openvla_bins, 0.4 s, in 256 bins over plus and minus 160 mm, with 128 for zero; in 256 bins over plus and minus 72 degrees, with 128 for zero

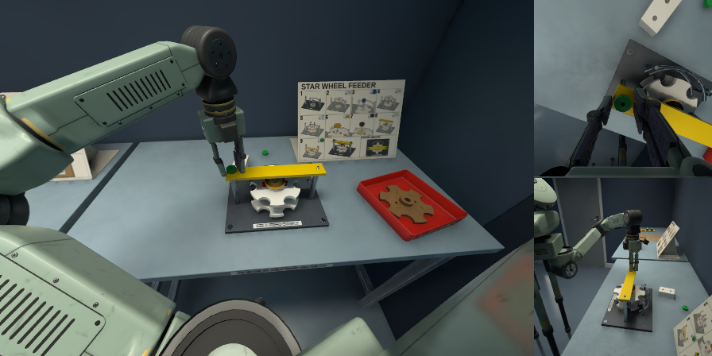R -94 -30 465, 1 73 69, 87 -34 35, 34. Base. Head -25 43. Camera 462, 0 -73 -69

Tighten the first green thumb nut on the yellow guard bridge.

128 128 128 127 67 71 73 128 128 128 128 128
